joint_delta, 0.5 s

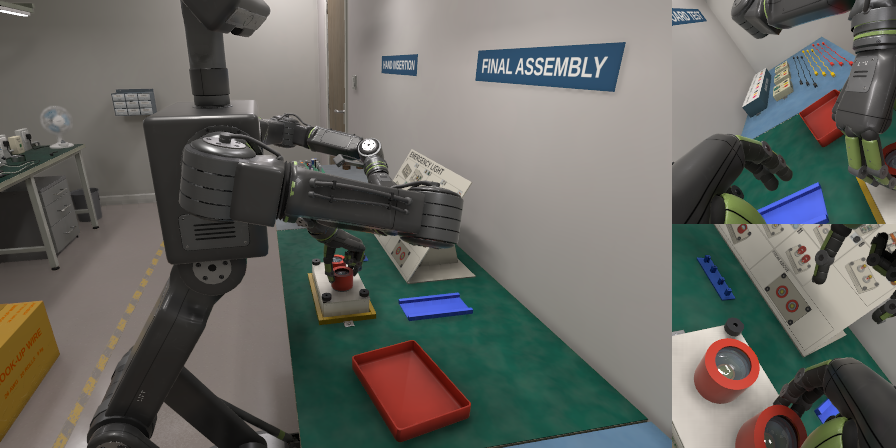R joints 77 4 -111 127 29 -88 103, 270 85 89, -1 1 -100, 88 48 0, 47, tips 15 16 124, 24 78 125, 6 77 125, -10 43 56, -22 42 51. L joints 68 67 -80 109 128 -51 -61, 389 166 175, -7 -31 -95, -13 94 -30, 65, tips 15 -7 124, 24 -86 126, 6 -87 125, -10 -40 66, -21 -39 59. Torso joints 460. Base. Camera 100 -776 564, 17 92 -37, 98 -18 -1

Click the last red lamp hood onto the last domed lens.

R491500489492486506502484t504538488i498479496m500482495r500500500l500500500 L500499500499500500500500t500500500m500500500r500500499l500500500 B500500500
